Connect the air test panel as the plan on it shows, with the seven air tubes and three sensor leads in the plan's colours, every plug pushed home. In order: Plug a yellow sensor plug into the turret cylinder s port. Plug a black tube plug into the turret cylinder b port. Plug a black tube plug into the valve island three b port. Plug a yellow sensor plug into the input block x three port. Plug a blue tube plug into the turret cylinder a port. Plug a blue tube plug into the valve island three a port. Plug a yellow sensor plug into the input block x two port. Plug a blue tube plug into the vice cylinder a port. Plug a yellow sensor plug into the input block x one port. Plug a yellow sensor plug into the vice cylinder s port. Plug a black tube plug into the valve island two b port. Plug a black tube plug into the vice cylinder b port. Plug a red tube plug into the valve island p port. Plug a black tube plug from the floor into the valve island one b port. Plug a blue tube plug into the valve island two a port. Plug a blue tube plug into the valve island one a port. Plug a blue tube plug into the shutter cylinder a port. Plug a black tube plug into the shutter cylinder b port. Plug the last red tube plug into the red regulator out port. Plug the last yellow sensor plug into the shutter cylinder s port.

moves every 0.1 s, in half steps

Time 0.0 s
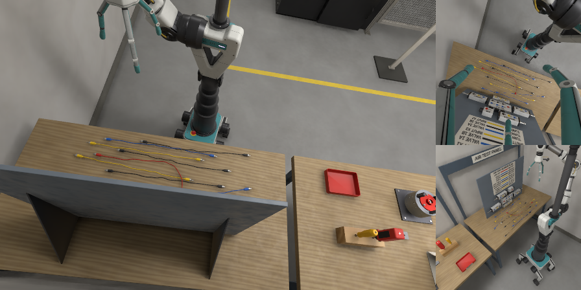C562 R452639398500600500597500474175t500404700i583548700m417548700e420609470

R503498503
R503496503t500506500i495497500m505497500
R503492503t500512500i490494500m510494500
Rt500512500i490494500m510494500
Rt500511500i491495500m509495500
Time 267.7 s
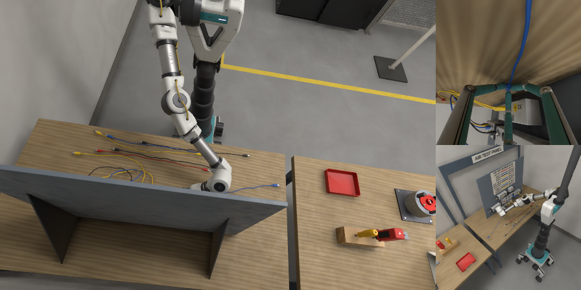C562 R483787311430568479496467406012t500489699i507508697m487508699e484699393

hold
hold
hold
hold
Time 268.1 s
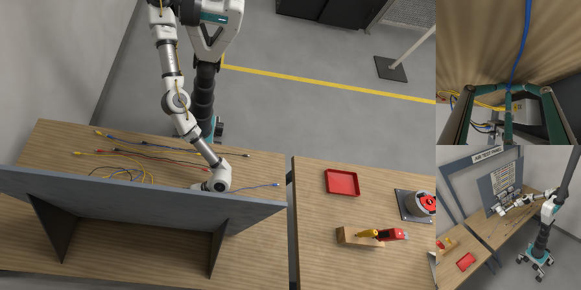C562 R483787311430568479496467406012t500489699i507508697m487508699e484699393

hold
R501498504
R504494505
R517490508
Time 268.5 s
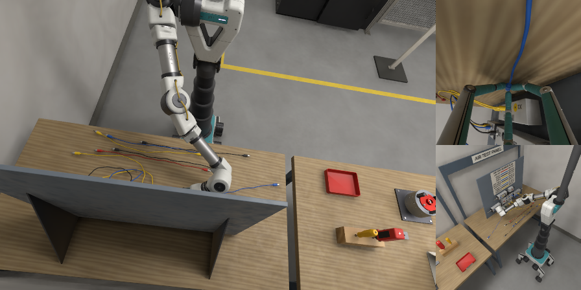C562 R483787311430568479496467406012t500488700i507508697m487508699e483699393

R535486513
R550476523500496500500
R555468534500492500500
R540458547500486500500
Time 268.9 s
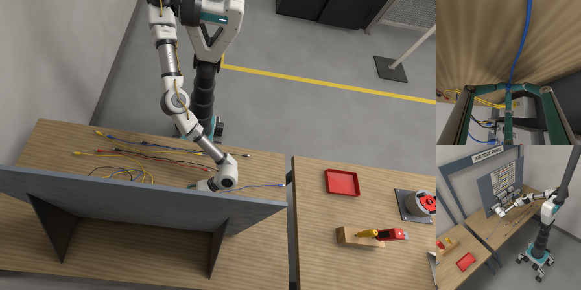C562 R491783314431568477499467405012t500488700i507508697m487508699e483698392

R520448557498480501500
R506440565498476501500
R506424565498470501500
R511410561500464500500
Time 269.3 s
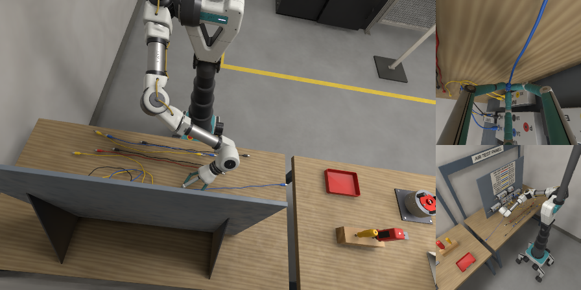C562 R493773324435568465514466407012t500488700i507508697m487507699e465694389

R523400545500458500500
R532400526500456500500
R542416509500456500500
R547436503500456500500
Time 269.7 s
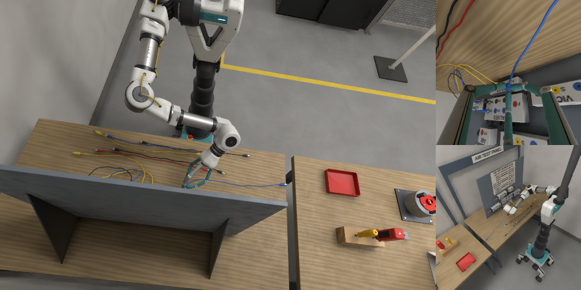C562 R499757327447568449538466414012t500488700i507508697m487507699e452686386

R547458503500456500500
R549472503498456501500
R549486503498456501500e478472496
R548494501499456498500
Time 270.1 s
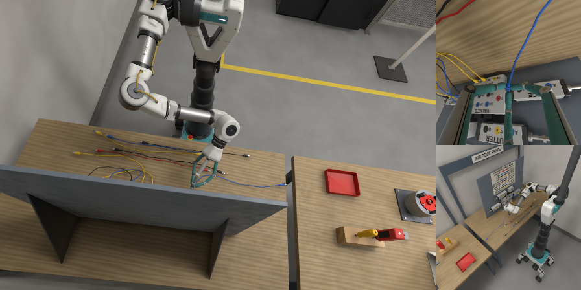C562 R507753326460568438556465425012t500488700i507508697m487507699e448681385

R546500495499456498500e474492503
R544504487499456498500
R538510473499458498500
R534514459499462498500
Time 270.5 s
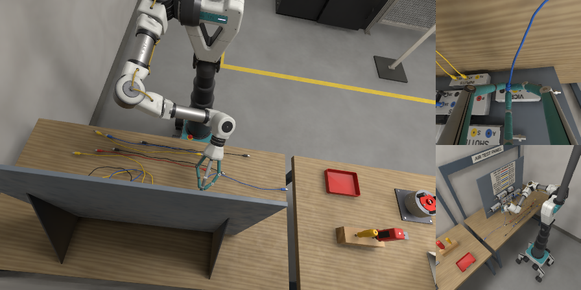C562 R516754323480568430575464444012t500488700i507507697m487507699e445679386

R528518444499466498500
R524520437499468498500
R516518446499476498500
R509512460500484500500
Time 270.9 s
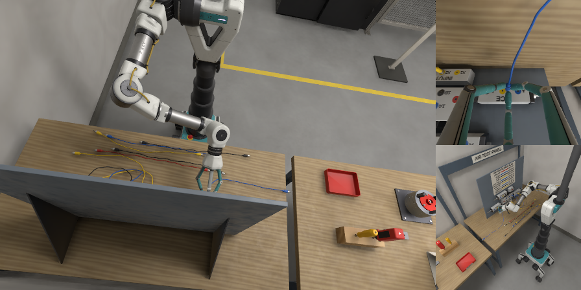C562 R521758312493568427583464458012t500488700i507507697m487507699e442679386

R506506477500490500500
R506502490e498494499
hold
hold
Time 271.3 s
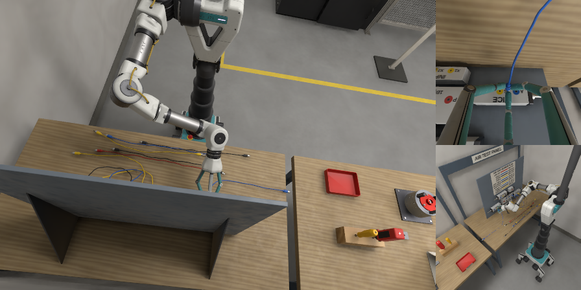C562 R521758310495568427584464460012t500488700i507507697m487507699e442678386

hold
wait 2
R516500491500496500500
R527502480502494499500
R535504469502492499500
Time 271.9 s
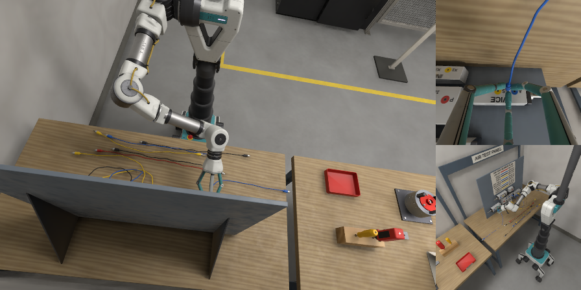C562 R523759309496569427585464462012t500488700i507507697m487507699e444678385

R531504468
R520502474500496500500
R509498479
R504496484
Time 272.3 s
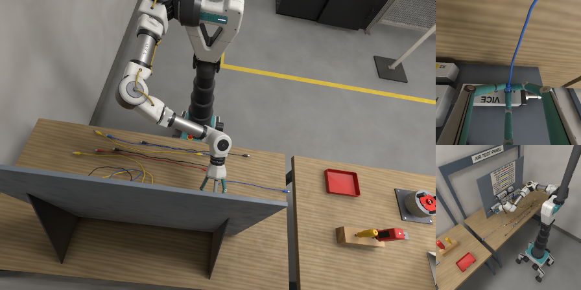C562 R527760303498569428586464463012t500488700i507507697m487507699e447678385

R502496487
R501496489
R501496487
hold
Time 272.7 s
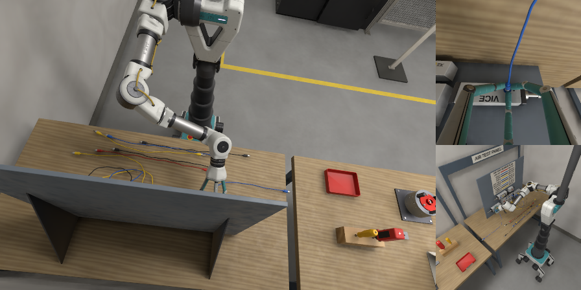C562 R527759302499569428586464464013t500487700i508506697m487507699e448678385

hold
hold
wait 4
Rt500505499i497495498
Rt500499500i500500501
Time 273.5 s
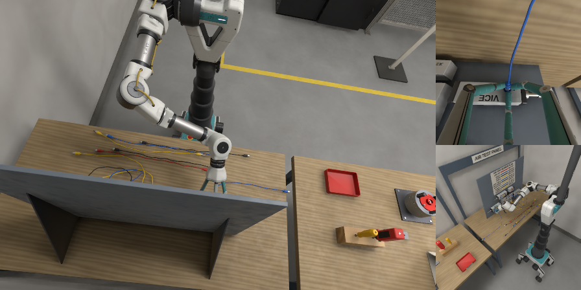C562 R527759301499569428586464464013t500487700i508506697m487507699e448678385

Ri501500500m499501500
Rt500499500i501501500m498501500
Rt500498500i502501500m497502500
Rt500497500i502501500m496502501
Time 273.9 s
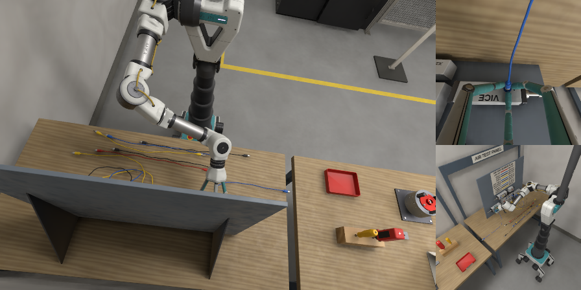C562 R527759301499569428586464464017t500484700i511507697m486508699e448678385

Rt500497500i503501500m495503501
Ri501500500m494503501
Ri499500500m494504501
Rm493504501
R502498501498500501500m493504501e502496499
R501500504492502500500e502504501
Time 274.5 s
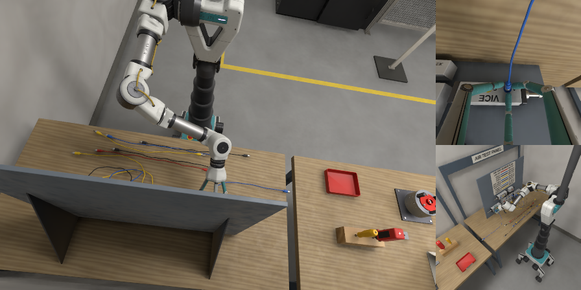C562 R527759301498569427586464464021t500481700i511508697m484509698e448678385

R502504508484502501500m493504502
R502510514473504501500m493504502
R503514518465506502500m493503502
R504514520459506501500i500499500m496501501
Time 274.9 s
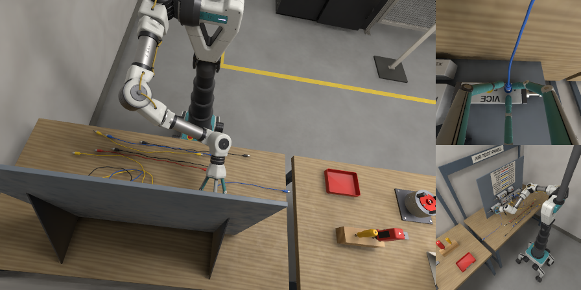C562 R527760302496559419585460467026t500481700i511508697m478513700e449683386

R504516522459506501500m503498500e523556516
R504516522459506503500m506497499e530554517
R505514519461504503500m506497499e532550516
R505510517466504504500e528552519
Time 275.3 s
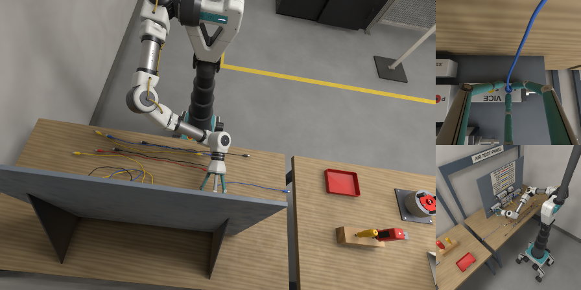C562 R527762305492535407585453475022t500481700i511507697m483510700e454693389

R504508513471504502500t500499500i503501501e519552524
R503506510480502502500t500499499i504502501e510546522
R502502506488502501500i504502502e505534517
Ri503501501
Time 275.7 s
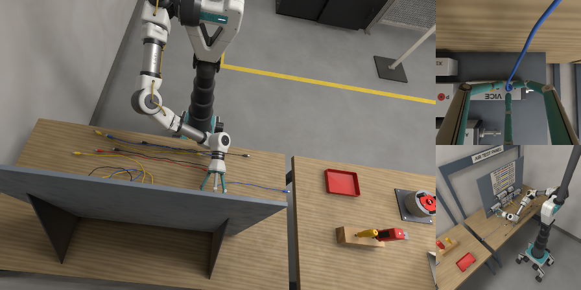C562 R527762306491525404585451479025t500480699i515509699m483510700e456700392

hold
hold
hold
Rt500513498i484491494m517490494
hold
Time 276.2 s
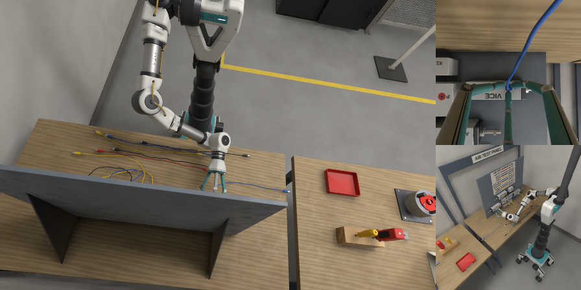C562 R527762306491524403585451479016t500484699i512507698m488507698e456701393

Rt500513498i485491495m516491494
R502500501t500513497i486492495m516492493
Rt500514497i486491494m518492492
Ri484489492
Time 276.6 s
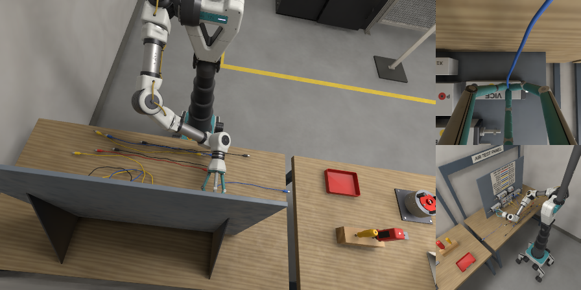C562 R527762306490524403585451479002t500492699i505504696m494504696e456701393

Ri485488492
Ri485487492
Ri486486492
hold
hold
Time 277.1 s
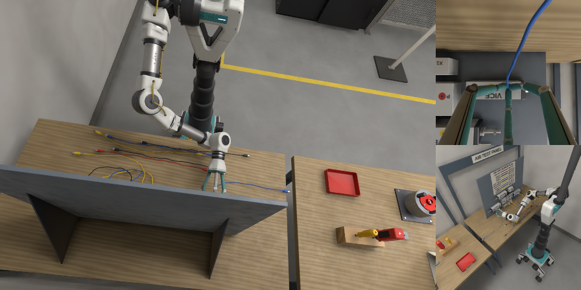C562 R527762306490524403585451479002t500492700i506504696m494504696e456701393

R502494499
R502490499
R500488494
R501490489
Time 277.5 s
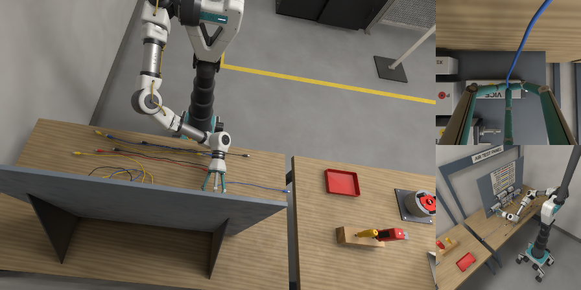C562 R527761306491524404585451479001t500491700i506503696m495503696e456701393

R499492484
R500494477
R499494473
R498494470i483494493m513492495
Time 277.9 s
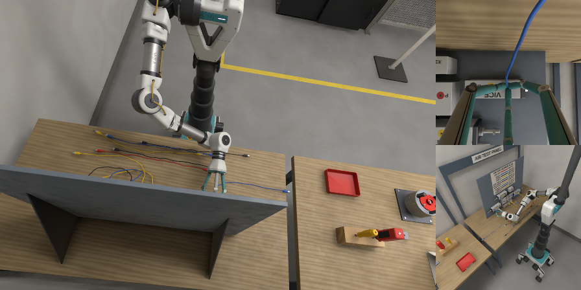C562 R527761305491525404585451479001t500490700i508501696m497501694e456701392

Ri480496492m514493495
Ri479498492
Ri478499492m515493494
Rm516492493
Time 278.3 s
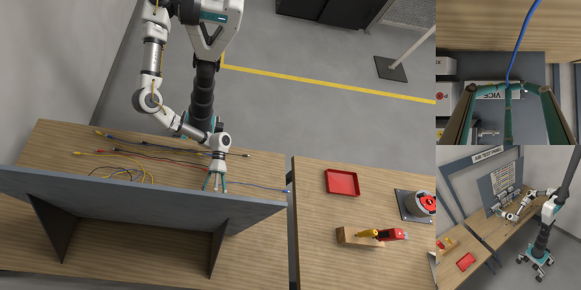C562 R528761305491526404585451479001t500490700i506504696m497502695e457701393

R494492473i479498492m517492492
hold
R494490471
R493490467
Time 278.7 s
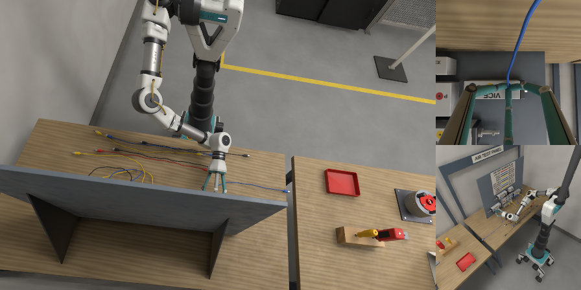C562 R528761305491526404585451479000t500491700i505505695m497502695e457701392

R492488465
Ri488491496m507495498
Ri487489495
Ri487488494
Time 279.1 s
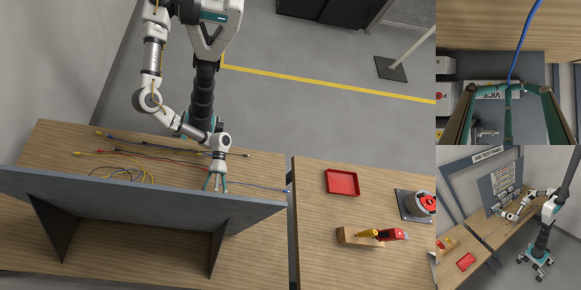C562 R528761305491526404585451479000t500491699i506505696m497502695e457701392

Ri487486493
Ri486485492
hold
R488492464
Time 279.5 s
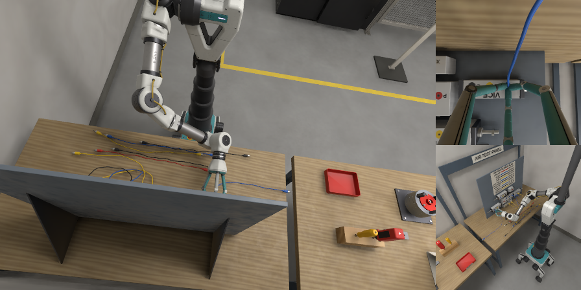C562 R528761305491526404585451479000t500491699i506504695m497501695e457701392

R485490463
hold
Ri487492496m514493494
R489496468m512494495
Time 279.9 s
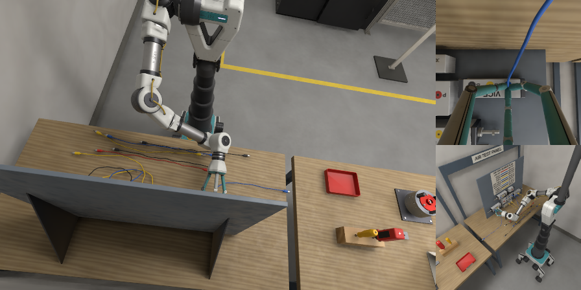C562 R527760304491526404585451479000t500491699i506504695m497501695e456700392

Ri487491496m516493493
Ri487490495m518493491
hold
R490498472i486489494m518494491
R492500479
R494502487e501496498
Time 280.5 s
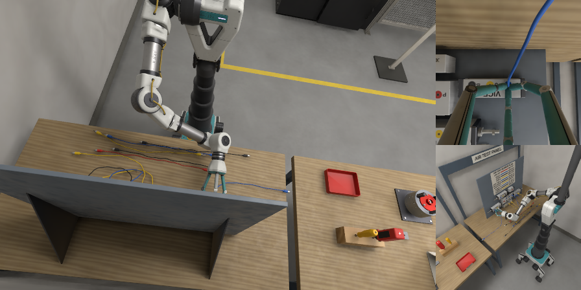C562 R527760304491525404585451480000t500491699i506504695m497501695e456700392

R496504495
R498504501
R499504504
R500504506i488491496m510493496
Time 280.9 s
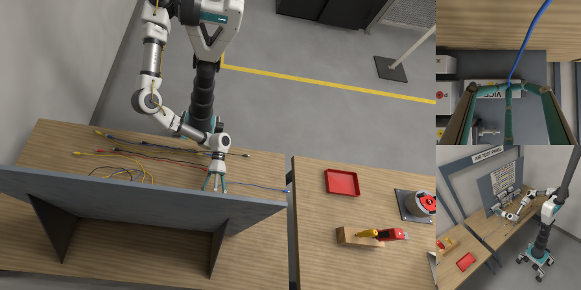C562 R527761304491524403585451479000t500493699i506506696m498502695e456700392

R502502506i487489495m514490494
Ri487489495m511493495
Ri489490495m508495496
Ri490491495m507496497
Rm507497497
Rt500494500i506500503m491506504
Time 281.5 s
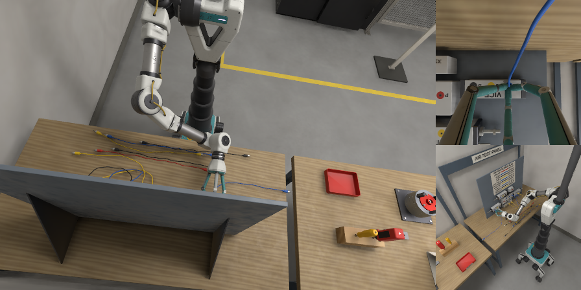C562 R527761305491524403585451479000t500493699i505506697m498500695e456701392

Rt500487500i513503503m486508504
R503496503t500484500i516503503m487509504
R502480506t500492500i509503501m488508503
R502464514502500499500t500499500i501501500m494504501
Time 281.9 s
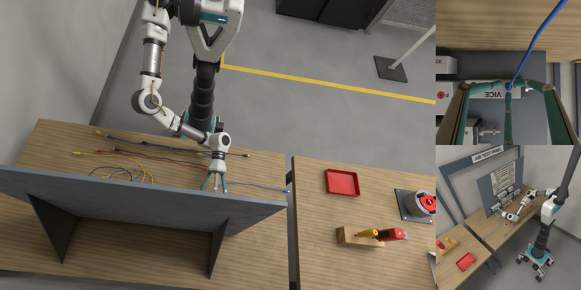C562 R527761305491524403585451479028t500478699i519509700m484509699e456701392

R503450524512500499500t500503500i497500499m499500500e473468487
R502440530522500498500e464454483
R505440532532500497500e462448482
R503446532541498497500m501500500e458448485
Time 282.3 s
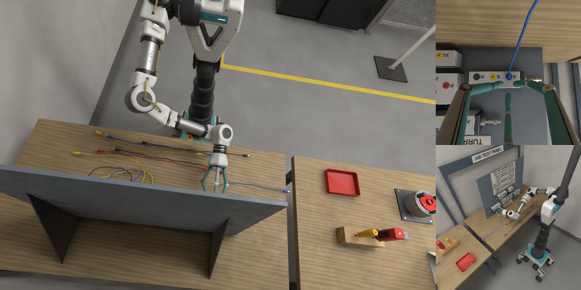C562 R527753309491532406584452476026t500481699i517510699m483510699e450694390

R500454537541492499500e449450490
R496462545537482500500e436450495
R490476551529472500500e420454504
R482488555519464501500e408458514
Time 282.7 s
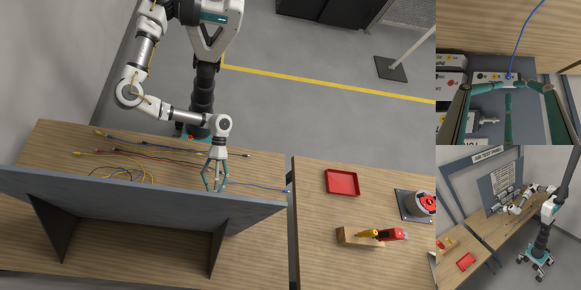C562 R527748316497553416586458471025t500481699i517510699m483510699e440685389

R479502556511458501500
R479508556507456502500
R479510556505456503500
R478508554505456503500
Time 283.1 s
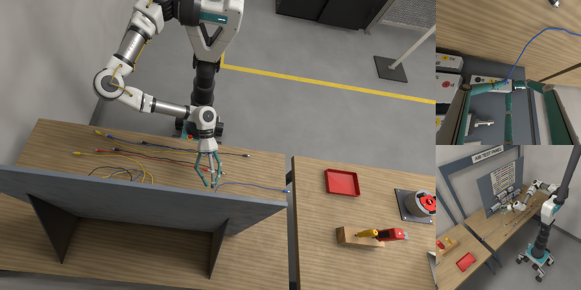C562 R524749327519560422592461492025t500481699i517510699m484510699e424681393

R478510554503454503500e412470542
R480510554503454503500e418468542
R480510554503454503500e423466543
R480510554503454503500e428470546
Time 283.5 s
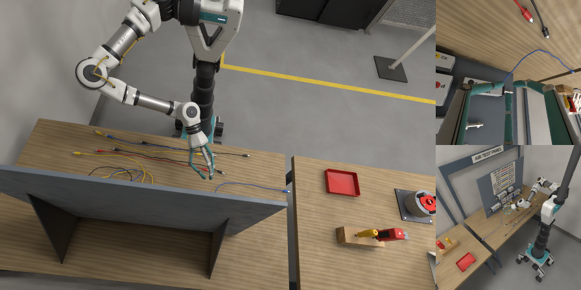C562 R521751337538562431591463516025t500481699i517510699m484510699e410676400

R479508552503454503500e435466543
R479510552503454503500
R481510551503456503500
R481510551503456503500
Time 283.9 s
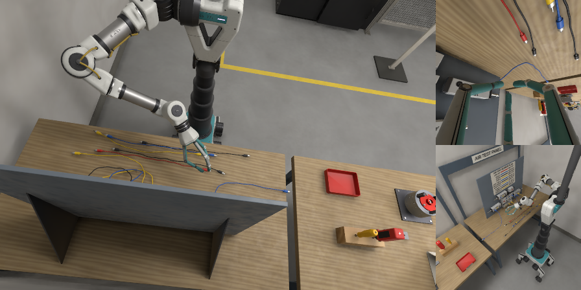C562 R519753346553563444585464539025t500481699i517510699m484510699e400670407

R481510551503454503500
R481510549503454503500
R481510549501454504500
R481512551501454504500
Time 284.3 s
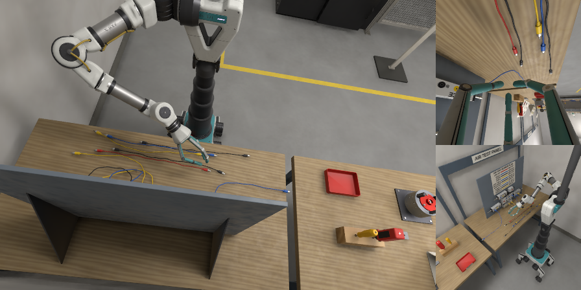C562 R516755356565565460572465560025t500481699i517510699m484510699e395665412

R482518555501454504500
R481530557501456504500
R481550564501458504500
R479568566501462504500
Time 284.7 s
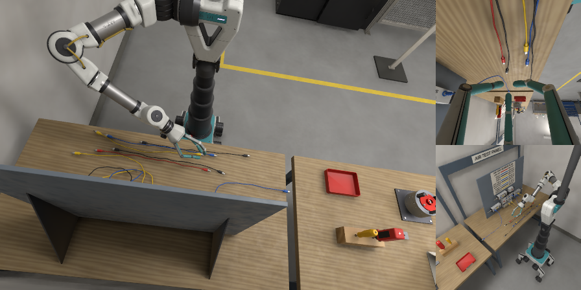C562 R513760367571567478554467577025t500481699i517510699m484510699e393662413

R482578561501472504500
R485576550501484502500
R491558534
R496540522
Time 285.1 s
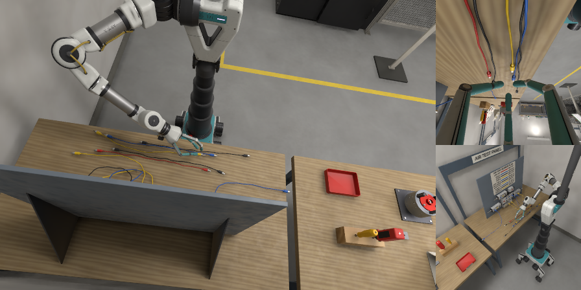C562 R510773376573568488545467583025t500481699i517510699m484510699e392670416

R499522511
R502510506
hold
hold
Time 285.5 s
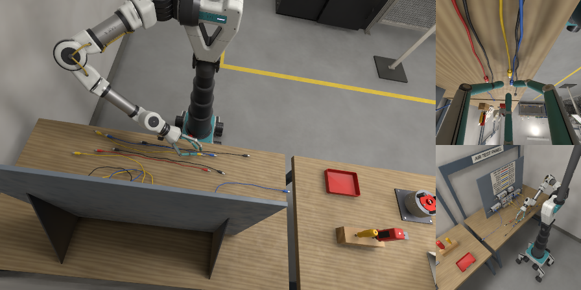C562 R509776378573568488545467583025t500481699i517510699m484510699e392673417

hold
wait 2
R511516501498496501500m501499500
R520532503499494502500t500507498i491495497m509494497
R521546502t500502500i499499500m502499500
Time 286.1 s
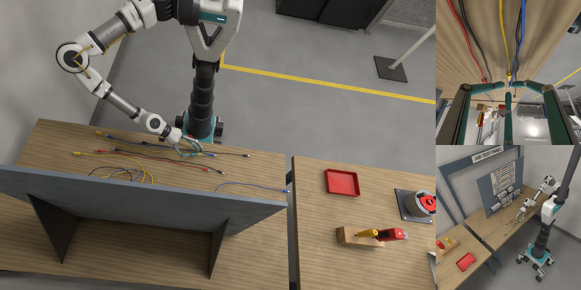C562 R511780378573568489543468584015t500485698i512507698m489506698e393675416

R516546499t500504499i495497499m506497498
R509534493500500500500t500512496i485492495m515491494
R502518487500502500500t500501500i498499500m502499500
R501506481500506500500t500494503i507504503m492504504
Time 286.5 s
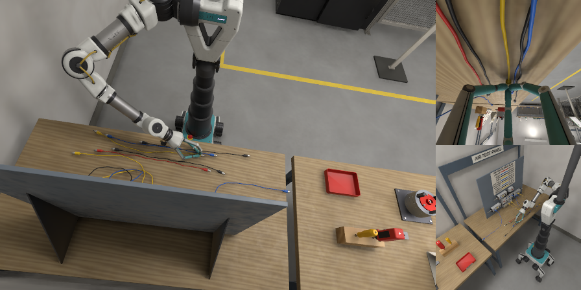C562 R512785377573568490543467584001t500492696i505504696m495502696e396680415

R500504479
R500508485t500497501i510501503m495503501
R502512493500502500500i504500501
R502510501i501500500
